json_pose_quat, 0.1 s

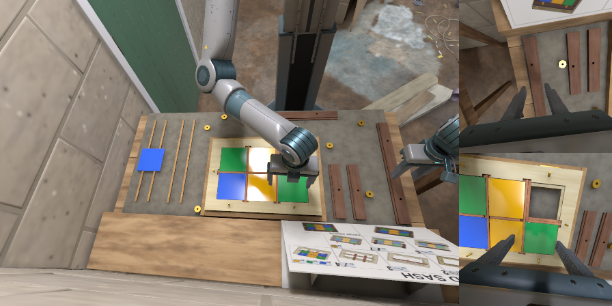R 599 -90 96, 0 0 -100, 5 100 0, 110. L 562 271 92, 0 0 -100, -1 -100 0, 49. Base. Camera 880 -162 881, -44 -15 -89, -8 99 -13
{"right": {"position": [0.599, -0.090, 0.096], "rotation": [0.000, -0.024, -1.000, 0.000], "gripper": 0.110}, "left": {"position": [0.562, 0.271, 0.092], "rotation": [0.000, 1.000, -0.005, 0.000], "gripper": 0.049}, "base": [0.000, 0.000, 0.000]}

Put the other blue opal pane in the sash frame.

{"right": {"position": [0.587, -0.153, 0.102], "rotation": [0.001, -0.111, -0.994, 0.001]}, "left": {"rotation": [-0.001, 1.000, -0.005, 0.000]}}
